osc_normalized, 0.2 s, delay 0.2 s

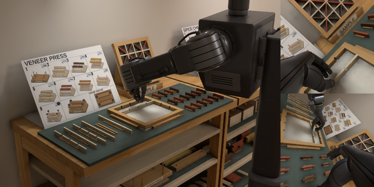R 379 -414 163, 0 0 -100, 87 50 0, 81, tips 13 -11 103, 20 89 104, 5 90 105, -9 33 56, -18 32 50. L 520 -184 68, -3 -1 -100, -92 39 2, 12, tips 12 -27 105, 18 -52 106, 4 -51 105, -8 -34 56, -18 -33 50. Base. Camera -320 1216 705, 48 -80 -35, -86 -51 0

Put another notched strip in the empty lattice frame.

[0.001, 0.002, 0.001, 0.000, 0.000, 0.000, -1.00, 0.000, 0.000, 0.000, 0.000, 0.000, 0.000, 0.000, 0.000, 0.000, 0.000, 0.000, 0.000, 0.000, 0.000, 0.000, 0.009, 0.227, -0.001, 0.010, -0.003, -0.233, 0.70, 0.000, 0.000, 0.000, 0.006, 0.000, 0.000, 0.004, -0.007, 0.000, 0.000, 0.000, 0.000, 0.000, 0.000, 0.000, 0.000, 0.000, 0.000]
